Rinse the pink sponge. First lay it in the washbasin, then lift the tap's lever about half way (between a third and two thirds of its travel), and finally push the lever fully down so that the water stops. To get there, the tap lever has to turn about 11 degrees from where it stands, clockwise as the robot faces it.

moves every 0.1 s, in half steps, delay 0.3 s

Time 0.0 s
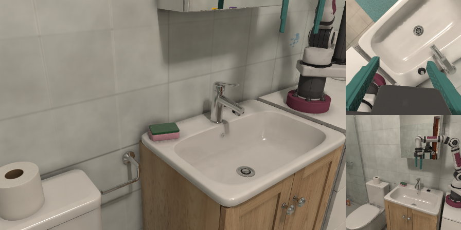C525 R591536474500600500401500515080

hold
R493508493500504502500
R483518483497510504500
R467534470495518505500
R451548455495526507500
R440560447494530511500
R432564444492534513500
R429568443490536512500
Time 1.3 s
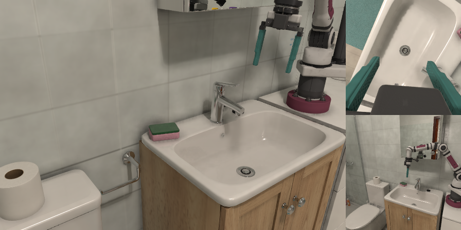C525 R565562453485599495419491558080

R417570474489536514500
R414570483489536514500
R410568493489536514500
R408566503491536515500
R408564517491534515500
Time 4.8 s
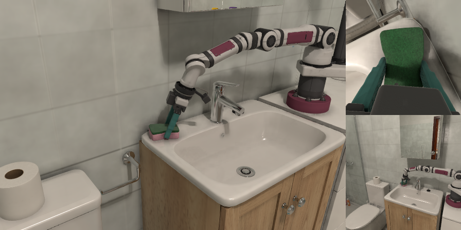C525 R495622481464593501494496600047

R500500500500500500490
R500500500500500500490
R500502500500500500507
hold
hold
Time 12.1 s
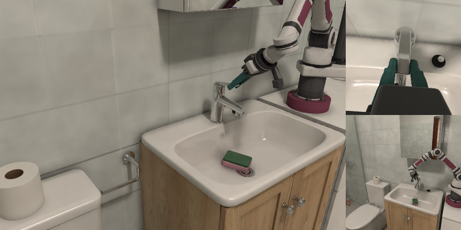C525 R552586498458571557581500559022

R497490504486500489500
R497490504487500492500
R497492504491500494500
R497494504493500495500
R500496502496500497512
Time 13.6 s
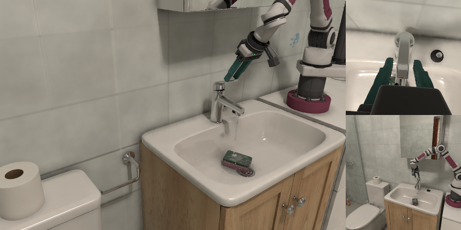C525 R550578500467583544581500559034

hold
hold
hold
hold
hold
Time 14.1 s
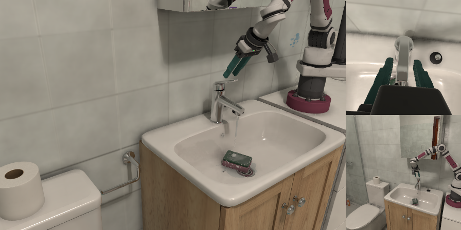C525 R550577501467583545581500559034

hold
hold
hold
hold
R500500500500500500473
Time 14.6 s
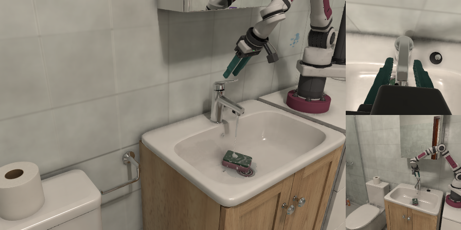C525 R550577501467583545581500559034

hold
hold
hold
hold
hold
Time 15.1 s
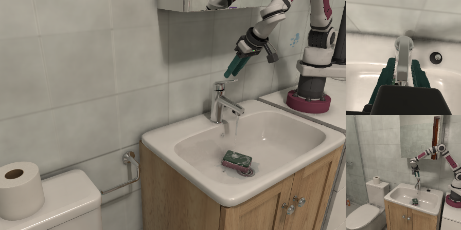C525 R550577501467583545581500559012

hold
R503504496
R503510494
R505514493
R508516491
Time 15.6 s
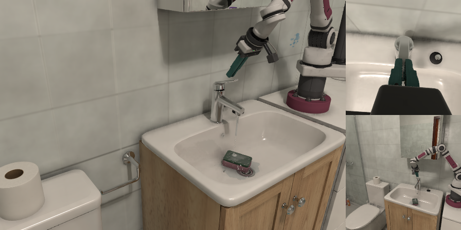C525 R550577501467583545581500559004

R508516491
R505516493
R503512494
R503508496
R500506498
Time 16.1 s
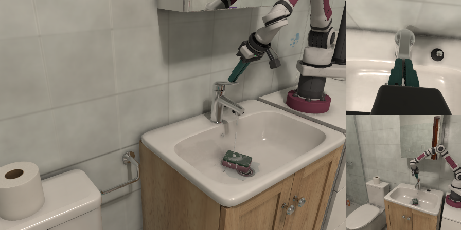C525 R551581499467583545581500559004

R500508498
hold
hold
R505494493498500500504
R513480482498500500531
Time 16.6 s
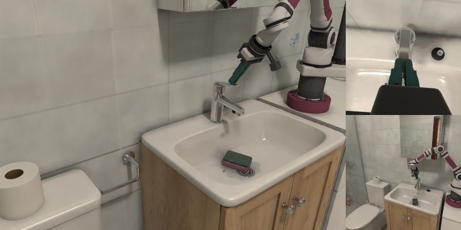C525 R552582498467583545581500559004

R526468464
R540466446500500498540
R546470435500500498540
R548476435500500500540
R539482448500500500530
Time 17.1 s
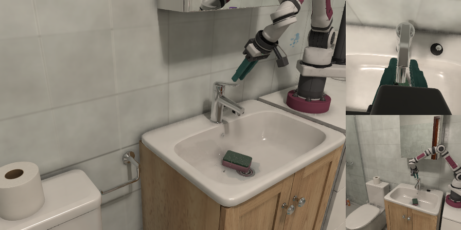C525 R557576491467583545581500559035

R526488466
R511494484
R503498494
hold
hold
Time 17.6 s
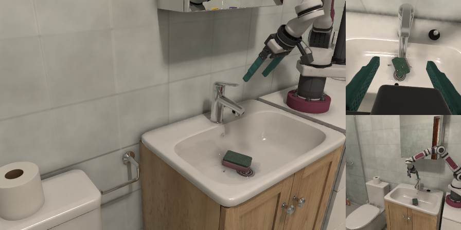C525 R566572479467583545581500559080

R500500500
hold
hold
hold
hold
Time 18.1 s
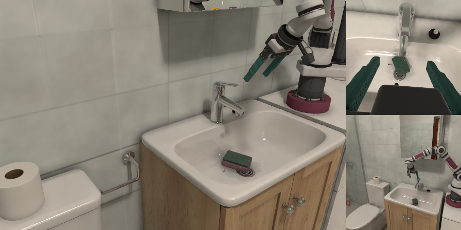C525 R566571479467583545581500559080

hold
hold
hold
hold
hold
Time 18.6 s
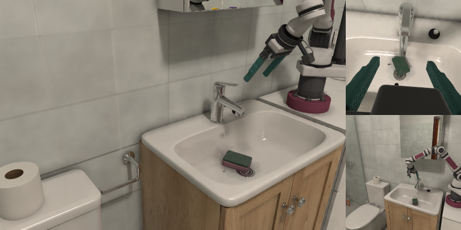C525 R566571479467583545581500559080

hold
hold
hold
hold
hold
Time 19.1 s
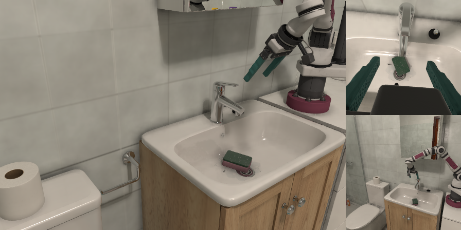C525 R566571479467583545581500559080

hold
hold
hold
hold
hold
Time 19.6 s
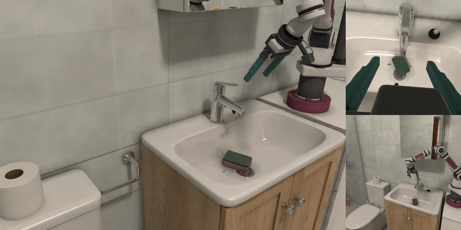C525 R566571479467583545581500559080

done
